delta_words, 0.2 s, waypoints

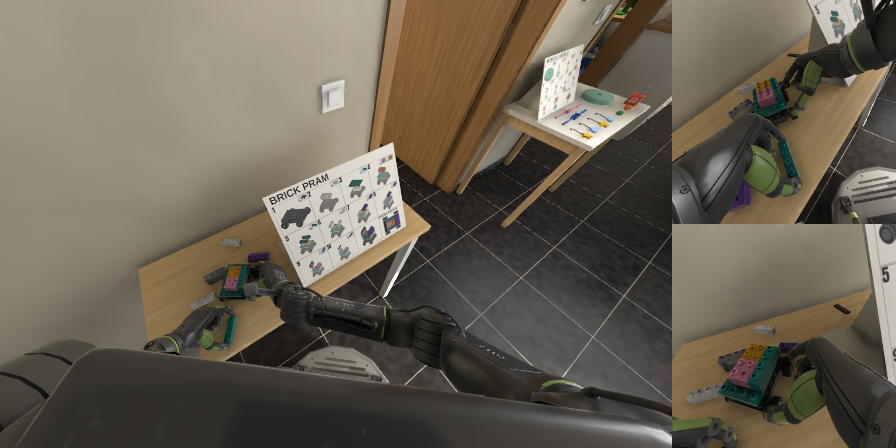R -243 632 253, -73 69 -1, -2 0 100, 51, tips 16 1 124, 16 92 126, 7 44 67, -10 42 60, -21 41 54. L -284 640 128, 34 94 2, 6 0 -100, 40, tips 15 -9 125, 15 -85 125, 6 -43 74, -10 -41 66, -21 -39 60. Base. Camera 1424, 0 80 59, 100 0 0

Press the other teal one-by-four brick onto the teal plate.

R down 5 tipaway 0 close 15t497505501i499497501m500500501r500500501l501499500 L right 0 close 17t501481498i501518498m500500497r500500497l500500497 B500500500
